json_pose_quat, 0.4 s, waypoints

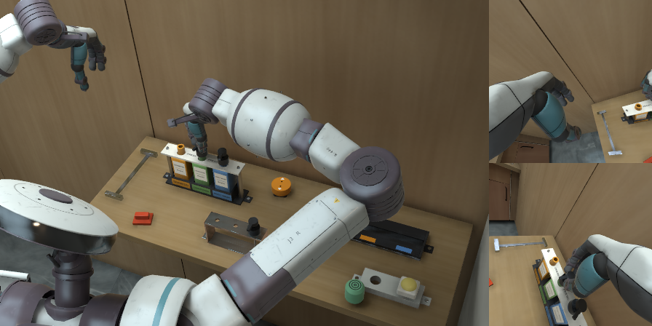R 738 -88 174, 2 2 -100, 88 47 2, 13, tips 22 40 152, 34 73 154, 8 73 154. L 741 178 375, 0 0 -100, -100 0 0, 64, tips 21 -16 153, 34 -100 155, 9 -100 155. Camera -487 -535 1301, 70 19 -68, 20 -98 -7
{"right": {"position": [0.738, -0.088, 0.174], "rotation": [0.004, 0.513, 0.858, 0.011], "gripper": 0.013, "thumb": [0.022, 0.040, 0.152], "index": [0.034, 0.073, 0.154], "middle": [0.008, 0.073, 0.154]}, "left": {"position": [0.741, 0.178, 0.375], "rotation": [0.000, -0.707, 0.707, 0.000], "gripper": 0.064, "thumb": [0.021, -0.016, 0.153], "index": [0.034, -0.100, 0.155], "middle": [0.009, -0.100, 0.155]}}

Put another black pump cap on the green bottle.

{"right": {"position": [0.738, -0.088, 0.171], "gripper": 0.018, "thumb": [0.022, 0.037, 0.153], "index": [0.034, 0.076, 0.154], "middle": [0.008, 0.076, 0.154]}, "left": {"thumb": [0.021, -0.015, 0.153]}}
